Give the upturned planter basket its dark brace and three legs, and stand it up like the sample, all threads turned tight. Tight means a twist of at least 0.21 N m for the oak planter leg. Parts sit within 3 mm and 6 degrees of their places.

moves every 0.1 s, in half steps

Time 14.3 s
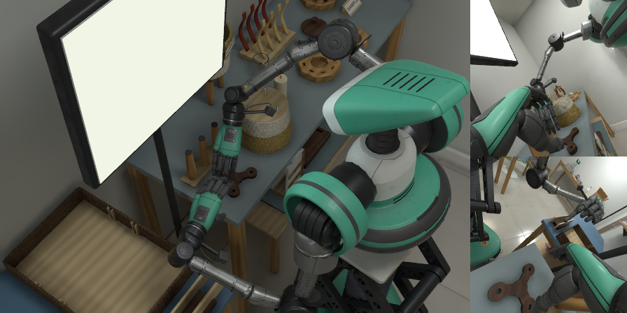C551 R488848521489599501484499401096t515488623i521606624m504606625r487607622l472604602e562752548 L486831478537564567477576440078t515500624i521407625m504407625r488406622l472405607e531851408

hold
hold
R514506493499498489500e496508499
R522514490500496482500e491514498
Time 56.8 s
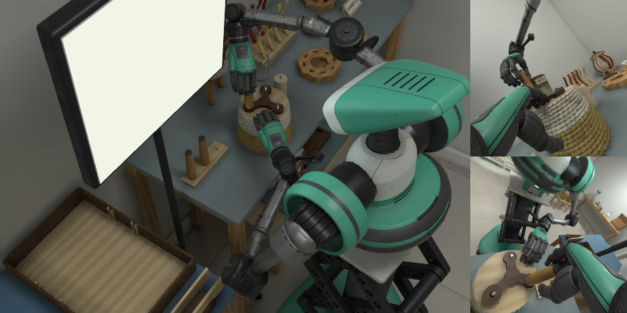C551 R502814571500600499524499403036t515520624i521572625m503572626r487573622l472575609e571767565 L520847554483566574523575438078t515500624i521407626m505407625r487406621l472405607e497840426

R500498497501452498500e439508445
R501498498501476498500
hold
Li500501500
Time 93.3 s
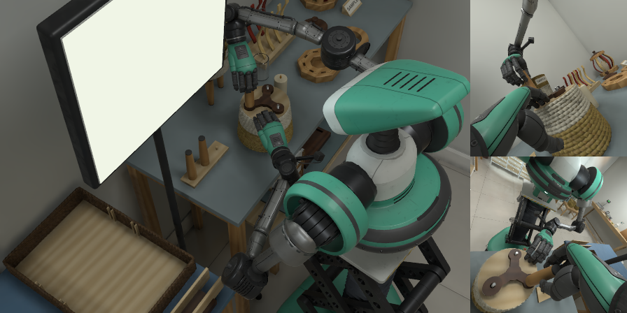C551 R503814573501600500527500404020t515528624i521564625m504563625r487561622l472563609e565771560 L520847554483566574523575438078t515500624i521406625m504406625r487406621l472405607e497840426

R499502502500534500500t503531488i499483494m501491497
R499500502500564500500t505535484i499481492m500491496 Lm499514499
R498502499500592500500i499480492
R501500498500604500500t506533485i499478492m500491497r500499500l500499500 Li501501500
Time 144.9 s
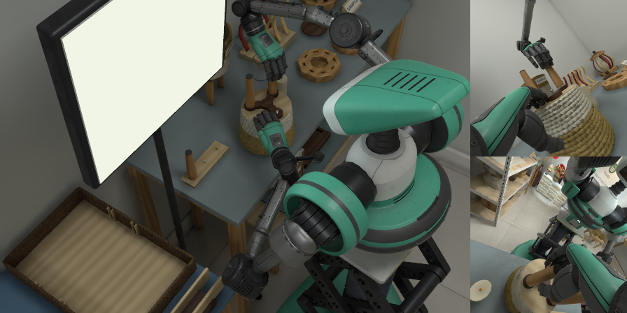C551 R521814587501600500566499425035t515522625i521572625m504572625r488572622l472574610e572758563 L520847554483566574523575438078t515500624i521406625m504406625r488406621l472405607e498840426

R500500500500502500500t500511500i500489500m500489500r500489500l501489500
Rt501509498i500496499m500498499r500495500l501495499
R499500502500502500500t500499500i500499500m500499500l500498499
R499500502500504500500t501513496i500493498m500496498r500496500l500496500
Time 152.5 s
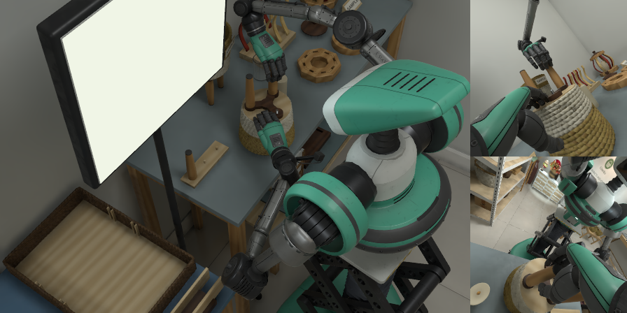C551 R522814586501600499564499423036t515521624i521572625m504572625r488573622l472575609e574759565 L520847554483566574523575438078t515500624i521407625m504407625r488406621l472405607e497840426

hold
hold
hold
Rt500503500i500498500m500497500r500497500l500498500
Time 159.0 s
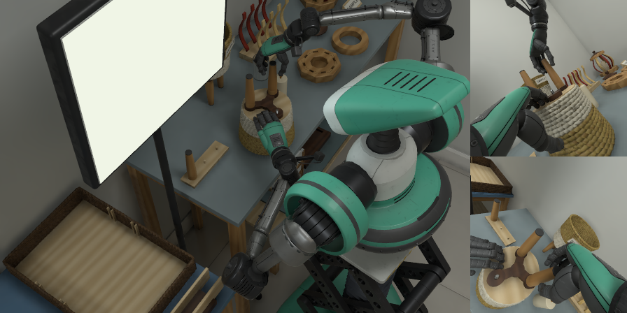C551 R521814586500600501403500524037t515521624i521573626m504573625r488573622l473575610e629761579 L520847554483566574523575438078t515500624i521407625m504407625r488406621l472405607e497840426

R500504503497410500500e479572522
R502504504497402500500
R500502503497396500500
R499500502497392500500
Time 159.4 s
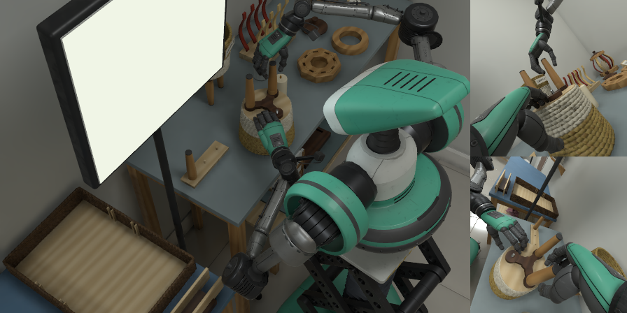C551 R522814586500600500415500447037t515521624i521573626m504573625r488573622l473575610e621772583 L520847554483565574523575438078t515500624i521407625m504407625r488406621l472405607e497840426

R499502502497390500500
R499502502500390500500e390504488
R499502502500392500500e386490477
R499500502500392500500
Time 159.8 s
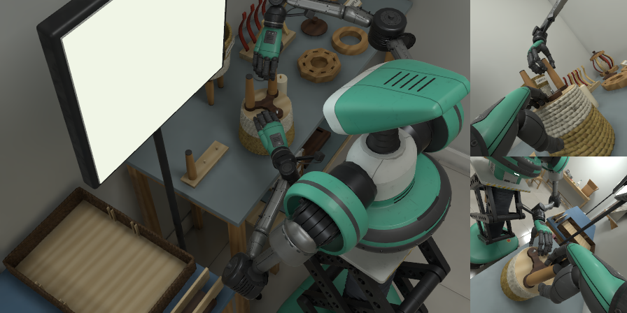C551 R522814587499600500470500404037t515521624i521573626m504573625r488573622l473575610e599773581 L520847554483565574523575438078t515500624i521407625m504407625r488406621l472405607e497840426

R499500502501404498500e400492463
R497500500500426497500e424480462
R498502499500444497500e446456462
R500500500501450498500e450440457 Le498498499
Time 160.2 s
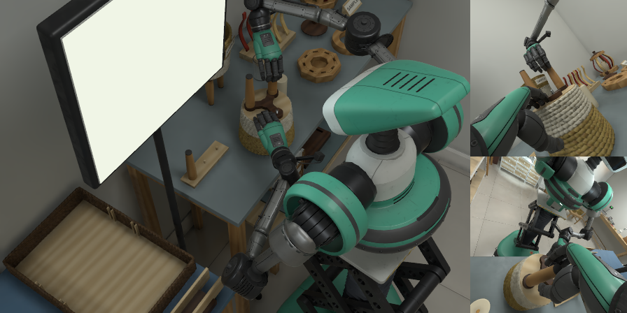C551 R521815586500600498538499408037t515521624i521573626m504573625r488573622l473575610e582769573 L520847554483565574523575438078t515500624i521407625m504407625r488406621l472405607e497841426

R499498504503452500500e451440453 Li501500500e500498500
R499498504503460500500e458456457
R499498504500470500500e467472464
R500500503500484500500
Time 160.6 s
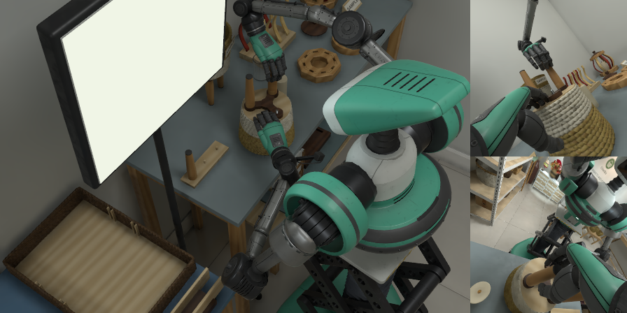C551 R521814586500600499564500423037t515521624i521573626m504573625r488573622l473575610e573759564 L520847554483565574523575438078t515500624i521407625m504407625r488406621l472405607e497840426

hold
hold
hold
Rt500504500i500495500m500496500r500496500l500498500
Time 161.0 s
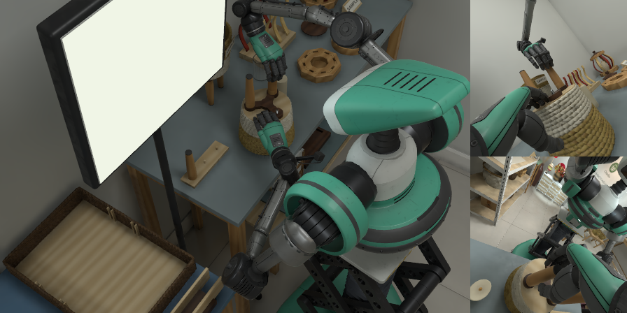C551 R521814586500600500566500425036t515521624i521573626m504573625r488573622l473575610e573758563 L520847554483565574523575438078t515500624i521407625m504407625r488406621l472405607e497840426

R499500502t500510500i500489500m500491500r500490500l500492500 Lm499512500
R499500502500502500500t500509500i500491500m500491500r500492500 Li500501500
Rt501510498i500495498m500498499r500494500l500493500
R499500502500502500500t502520493i499489496m500496498r500496500l500494500
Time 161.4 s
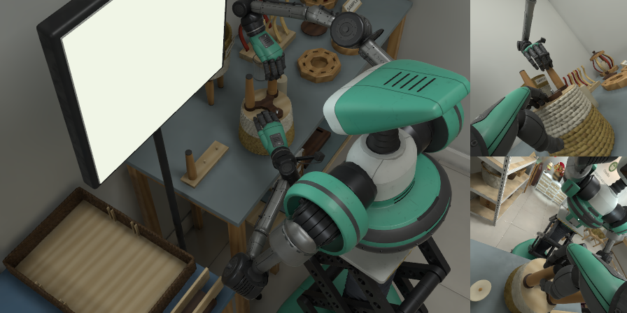C551 R521814586500600500565500424019t515531624i521564625m504565625r488563622l473566610e573758563 L520847554483565574523575438078t515500624i521407625m504407625r488406621l472405607e497840426

R499500502500504500500t502524491i499487495m500495498 Lm500512500
R498500499498516499500i499486496m500494498
R498500499500536500500t503522492i499485496m500493498r500498500e522506521
R500502497501568498500t503525490i499484494l500499500e555510544
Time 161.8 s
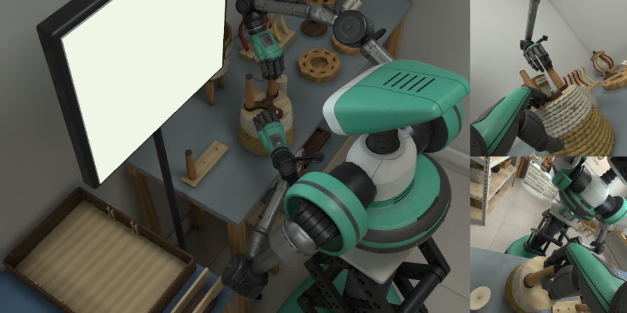C551 R521814587500600500554500416016t515533623i521564625m504565624r488561622l473563610e575759565 L520847554483565574523575439078t515500624i521407625m504407625r488406621l472405607e497841426

R501502498501594498500t503527489i499483494m500492497e589510559
R500502500500608500500t504531486i499481493m500492497e612514563
R498502499500610500500t504532485e625526556
R498502499500612500500m501491497e627528545 Li500500501
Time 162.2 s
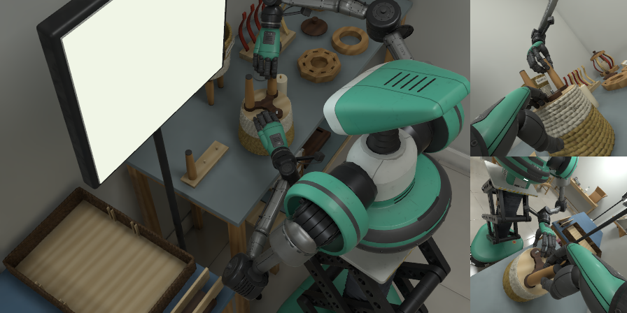C551 R522814586501600500471501404015t515533623i522563625m503564624r488560622l473562610e597763578 L520847554483565574523575439078t515500624i521407625m503407625r488406621l472405607e497840426

R497500500500612500500
R496502499500612500500e613486506
R496502499500610500500t504530486 Lm501511500
R496502499500602500500t504529487e574466487 Li501501500
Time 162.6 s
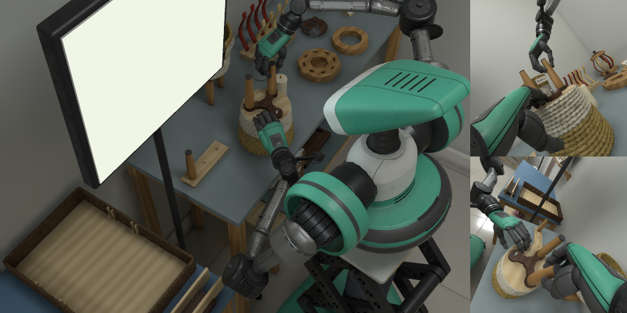C551 R521814586501600500410501457015t515533623i522563625m504564625r488560622l473562610e620762581 L520847554483565574523575439078t515500624i521406626m504406625r488406621l472405607e498840426

R496502499500596500500t504528488i498482494m500492497
R497502500501590498500t504527488
R496502502501582498500t504527489i499483494e508438472
R496502502501578498500t503525490e492444475 Li500501499
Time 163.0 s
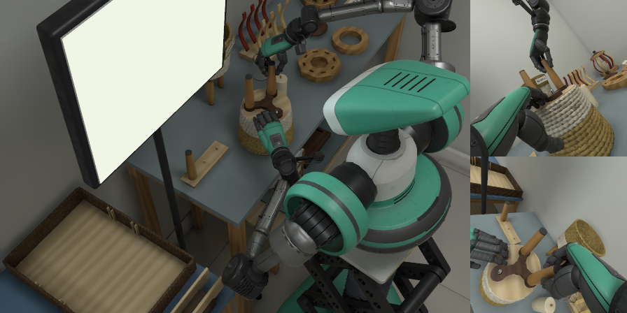C551 R521814586500600500402500519015t515533623i521563625m503564625r488560622l473562610e627751576 L520847554483565574523575438078t515500624i521406626m504406625r488406621l472405607e497840426

R497502503501580498500i499484494m501493497e485470487
R497502503501584498500t504524490e474492499
R497502503501590498500i498485495e461508509 Li500501500
R496502505501598498500e442518513
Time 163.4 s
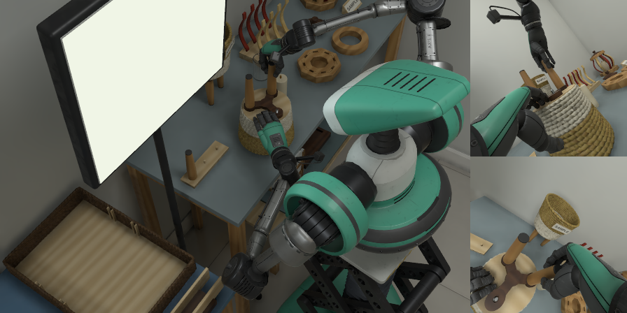C551 R521814585500600500427500568016t515533623i521564625m504564625r488560622l473562610e622748575 L520847554483566574523575438078t515500624i521406625m504406625r488406621l472405607e497840426

R496502505500608500500t504526489i499483494m501492497
R496502505500612500500
R499502504501612498500t503527489 Li500502501
R499502504500612497500 Lm499512500
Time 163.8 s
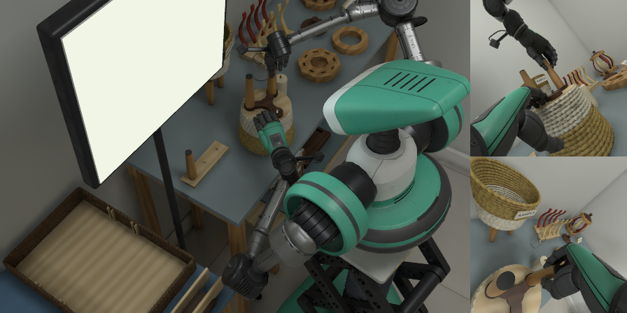C551 R520814586499600500510500600016t514533623i521563625m504564625r488560622l473562610e604747573 L520847554483566574523575438078t515500624i521406625m505406626r488406621l472405607e498840426

R499502504500602497500e410504473
R500502503500560497500
Li499502500m499513499
R503502500500504500500t509526489i499485494m500490496
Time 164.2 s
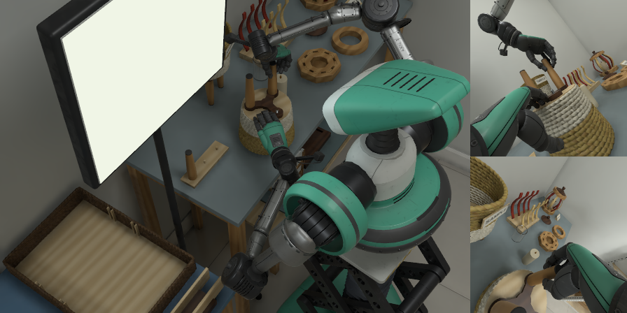C551 R520814586500600500545500589015t511533623i521562625m504565625r488560622l473562610e591747570 L520847554483566574523575438078t515500624i521407625m504406625r488406621l472405607e498840426

hold
hold
R500502503498496499500t507519494i499490497m500493498
R500502503498490499500t501506498i499497499m500498499 Li500501500
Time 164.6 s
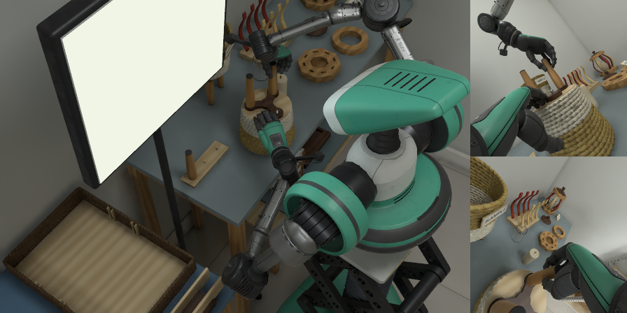C551 R520814586500600500545500589015t512533623i522562625m504565625r488560622l473562610e591747570 L520847554483566574523575438078t515500624i521407625m504406625r488406621l472405607e497840426

R500502503500484500500t499500500i500501500m500501500r500501500l500501500
R500502503499474502500t499499500i500501500m500502500r500502500l500502500
R503502503499458502500t500499500i500502500m500503500r500503500l500503500
R502502501499440502500t500499499i500502500m500503500r500503500l500503500e554496514
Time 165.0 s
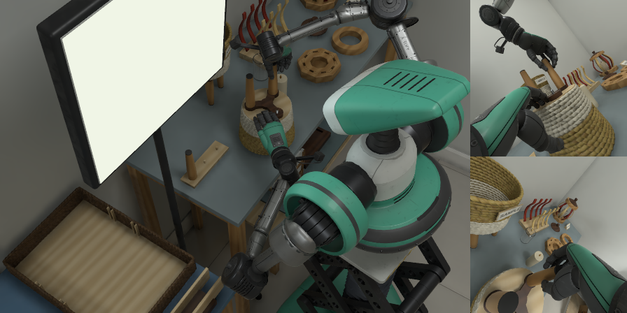C551 R520815586500600500520500598022t511529624i522564625m503567625r488562622l473564610e597747572 L520847554483566574523575438078t515500624i521407625m504406625r488406621l472405607e497840426

R502500501499426502500t500494499i500506500m500506500r500508500l500508500 Li501501501
R502500501500418500500t502488500i500510500m501509500r500510500l500513500
R500500500499414502500t503487500m501507500r500510500e578516519
R500500500497412500500t503494501i499505500m500503500r500507500
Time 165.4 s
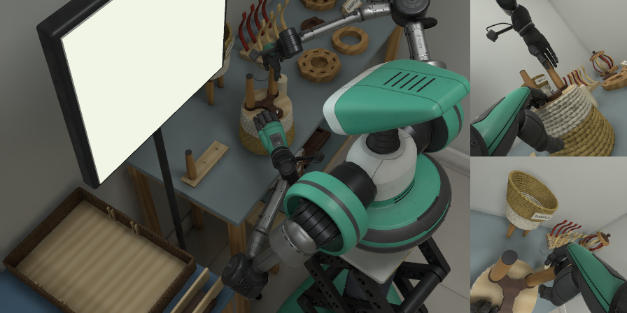C551 R521815586501600500459501591042t514517623i522574625m504576625r487573622l472577610e612749576 L520847554483566574523575438078t515500624i521407626m504407625r488406621l472405607e497840426

R500498500496412505500t502500501 Li500501500
R502500501491416508500e578542513
R503502503479422516500
R502502507464430524500
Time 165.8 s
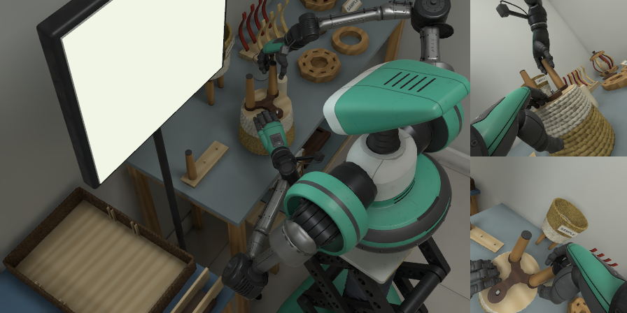C551 R521815586497600492418502557041t515518624i521574625m504576625r487575622l473578610e628758579 L520847554483566574523575438078t515500624i521407626m504407625r488406621l472405607e497840426

R501502511451440527500e530574515
R500500516442446522500e496570517
R498502514435448518500e463560516
R494502510430450514500e426558516 Li500501499
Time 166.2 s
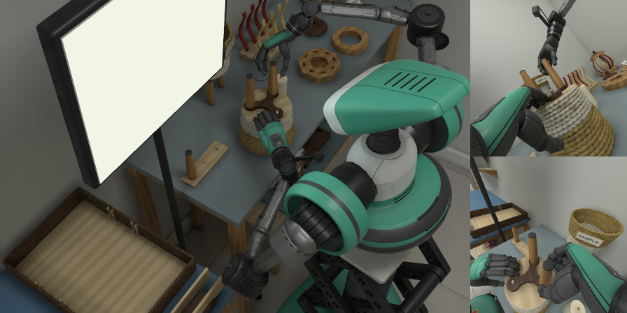C551 R522815587496584446401503511041t515518625i521574625m504575625r487575622l473578610e628772582 L520847554483565574523575438078t515500624i521407626m504407625r488406621l472405607e497840426

R492504506431454507500e402570511
R494508500433456501500e382580500
R498514490431460494500e375586483
R501516477427468488500e380588469
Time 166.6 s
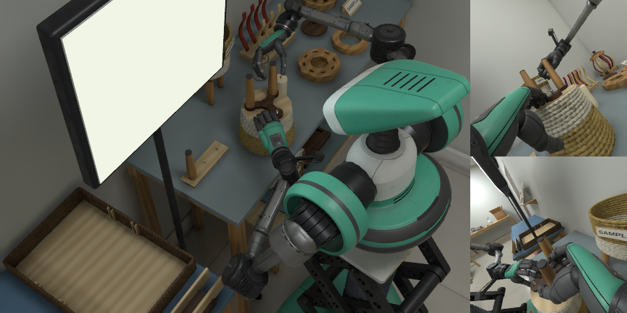C551 R522816585518546413402500480041t515519625i521574625m504575625r487575622l473578610e605788582 L520847554483565574523575438078t515500624i521407625m504407625r488406621l472405607e497840426

R507516461425478484500e422588465
R514510446429488482500e489586475 Li501501501
R517502446448496484500e534574487
R516498456472500490500e548552493
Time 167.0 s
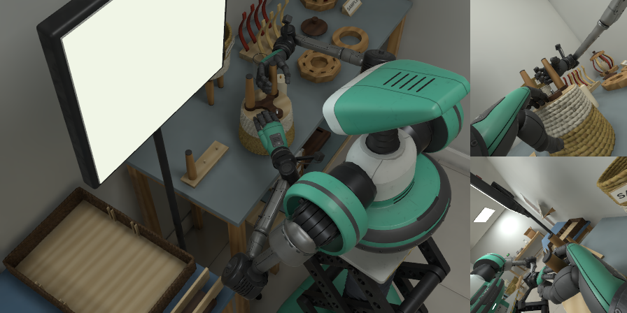C551 R525815574528502404404500472041t515519625i521574625m504575625r487575622l473578610e599806577 L520847554483565574523575438078t515500624i521407625m504407625r488406621l472405607e497840426

R509498471e534528497
R503500487
R497500497498500499500
hold
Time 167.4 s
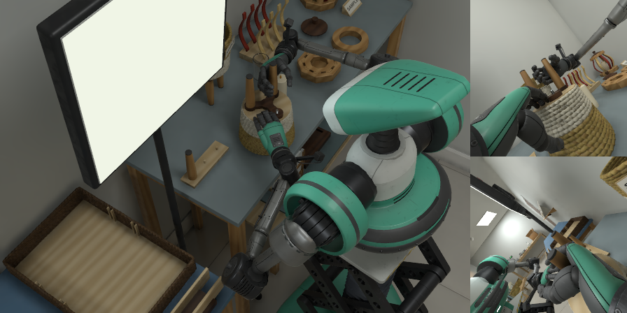C551 R526815571527499404404500473041t515519625i521574625m504575625r487575622l472578610e604810576 L520847554483565574523575438078t515500624i521407625m504407625r488406621l472405607e497840426

R500500500
Rt505502500i500505501m500500501
Rt529517498i501521500m500510502r500505500l500501499 Li500500501
Rt549538485i503541493m500533503r498524500l497510498 Li500500501m500511500
Rt547557468i505556477m500563487r497544494l493523493 Li500501500
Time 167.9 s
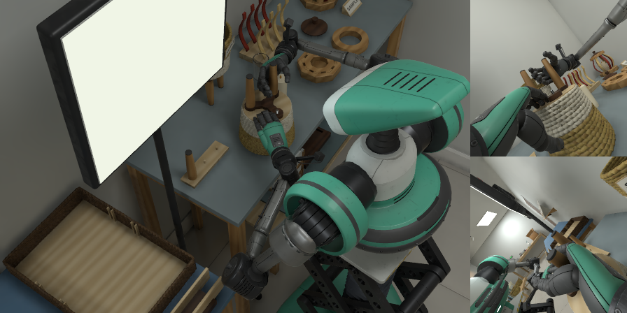C551 R526815571528499404404500472044t544534623i522596625m503588628r487583623l472580609e604810576 L520847554483565574523575438078t515500624i521406626m504407625r488406621l472405607e497840426

Rt519564456i504543477m501562477r496556480l490533486 Li500501499
Rt493551462i503524482m501536481r497543478l491532480
Rt482537473m502520486r499519487l495518487
Rt482531481i500495504m502508493l499507494 Lm502514500
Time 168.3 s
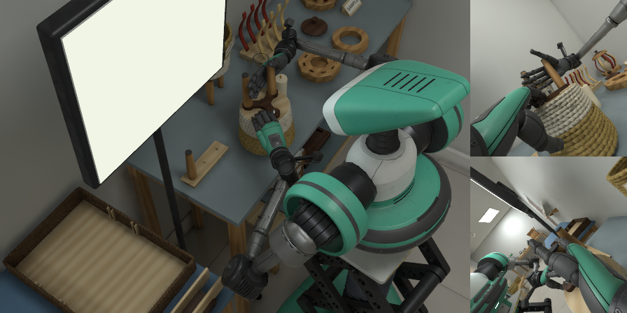C551 R526814571529503404404496471050t584575586i526640601m503641614r483635607l461618591e603809576 L518846553482565574524576439080t515500624i519405625m502405625r488406621l472405607e497840426

Rt485515496i498455519m501484507r500498501l500499501 Li503503501
Rt477500512i495413501m501428509r503448515l502479513 Li503504501
Rt467489520i495414459m501401472r505408489l511436509 Li503504501m502514501
Rt462483517i497450448m501424441r506413451l515422478 Li503504501m502514501
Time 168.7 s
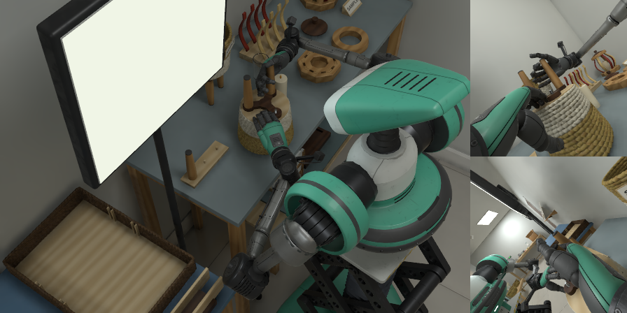C551 R527814572526502403404497474000t566579592i522553602m505570620r488582620l465592604e604809577 L520847554482565574524575439079t515500624i520406625m504406625r488406621l472405607e498841426

Rt469487510i499488465r503455443l512445453
Rt480495502r501491466l506482456 Li502503501
R501500498498498496500t494497501i500500496m500501493l503503474
Rt497499500i500500496r500501496l501505484 Li501503500m499514499
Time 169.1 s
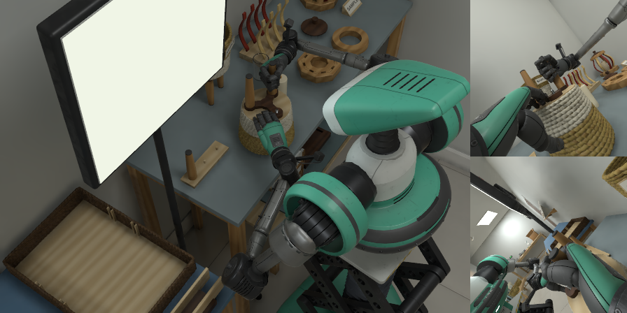C551 R526815570528501404404499472000t534567602i521541568m505539567r490535565l477535563e604810576 L520847554483566574523575438078t515500624i522407626m506406626r488406621l472405607e498840426

Rt499498500i500501496m500502496r500501495l501506485
Rt498498499i500501496m500502496r500502495l501506486 Li500503500m498514499
Rt497498499i500501496r500502494
Rt498499499i500502496m500503496r500503494l502507487
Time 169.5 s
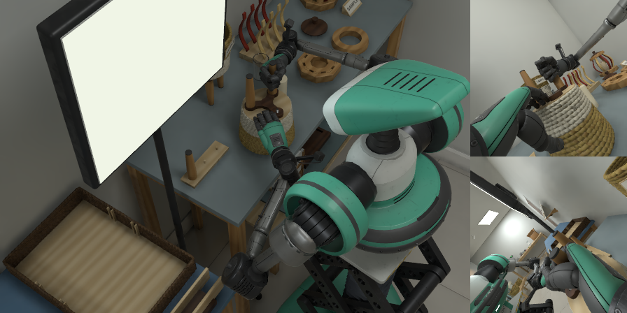C551 R526815570528501404404498472000t533564602i520540565m506538565r490534563l477533560e604810576 L520847554483566574523575438078t515500624i522407625m506407626r488406621l472405607e497840426

R499500504t501501500l502507486 Li499503500
R495500503498508493500i500503496r500504494 Lm498514498
R489500501497522495500i500503496e540518500 Li499502500
R486500501498534496500r499505494e556528495 Lm498514498
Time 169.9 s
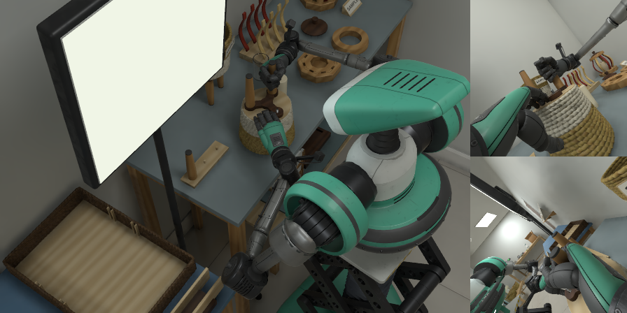C551 R525815570521501402402496479000t534564602i520541564m506538564r491534561l478533559e607812576 L520847554483566574523575438078t515500624i521407625m505407625r488406621l472405607e497840426

R483500501498538496500i500504496m499504497r499506494e560530491
R480500502495538496500e556528490
R479500503495538496500i500504496m499505497r499507495e553528487 Lm499513499
R478500505497538497500m500505497e547528482
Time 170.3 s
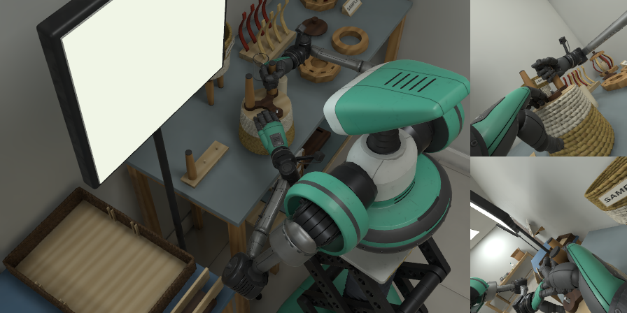C551 R521815569498501400400495501000t534564602i520541564m505539564r491534561l478533559e618818574 L520847554483566574523575438078t515500624i521407625m504407625r488406621l472405607e497840426

R476500503496536499500i501505496r499508494l501508487e541530480
R475500505496536499500m500505497e540524481
R475502508496538499500r499508495l501508488
R475502508496538499500t500501500 Li501502501
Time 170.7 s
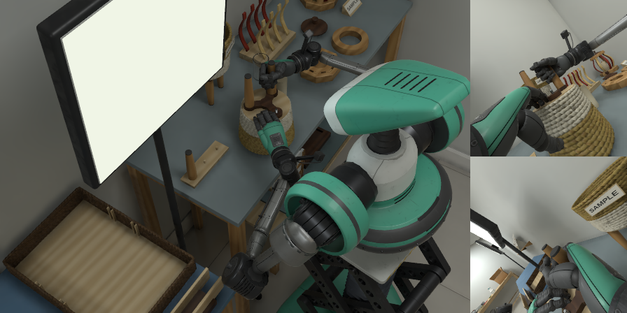C551 R515815570469502405405494531000t534564602i521542564m505540565r491534560l479532558e627823570 L520847554483565574523575438078t515500624i520407625m503406625r488406621l472405607e497840426

R475502508496536499500r498508495l501508488
R474502509494536500500m500504496
R475502511494536500500i500504496l501509489 Li502503500m501514499
R477502512494536500500l501509489
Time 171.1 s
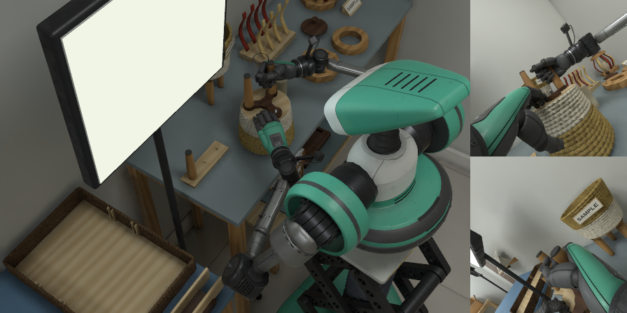C551 R511815572448502414415495552000t534565602i521542564m505541565r491533560l479531558e635823568 L520847554483565574523575439079t515500624i520406625m503406625r488406621l472405607e497840426

R477502512495538503500r498509496 Lm501515499
R478504513495538503500m500504495
R480504514495538503500r498509497 Li503503501m501515499
R481504513495530503500 Lm502515499
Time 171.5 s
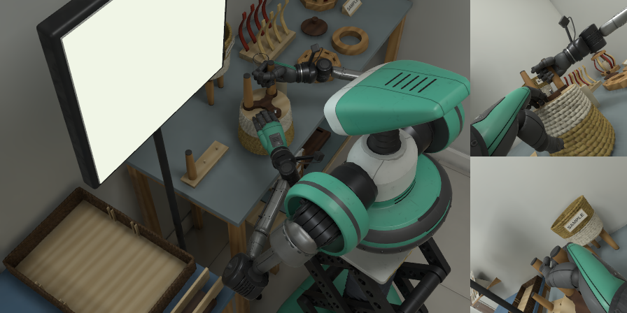C551 R507815575426503433433494574000t534565602i521542564m506541564r490533560l479531557e640821567 L519847554482565574524575439079t515500624i520406625m503406625r488406621l472405607e497840426

R485502508495516503500m500504495r499509497l501510491 Li503504501
Rr499509496l500510491
Rl500510492 Lm501516499
R492502504 Lr500500501
Rl500510493
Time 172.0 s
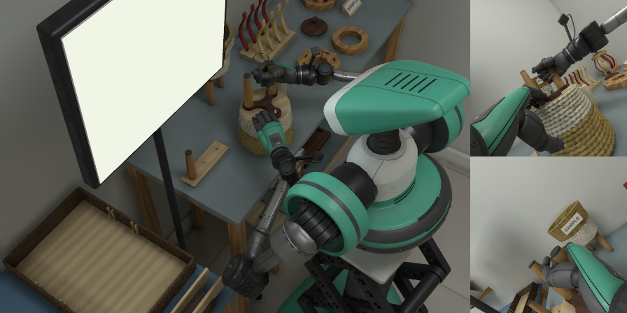C551 R507815576422503437437494578000t534565602i521542564m506540564r490535562l479531557e641820568 L519847554482565574524575439078t515500624i521406625m504406625r488406622l472405607e497840426

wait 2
Rt500499501i500497503m500500501r500501499l499504498 Lr500501499
Rt499488510i499494524m500498510r500500504l499504499 Li503504500
Rt497462523i500512552m499511540r500499523l500500509
Rt485442522i503550558m499542556r498531555l498513538
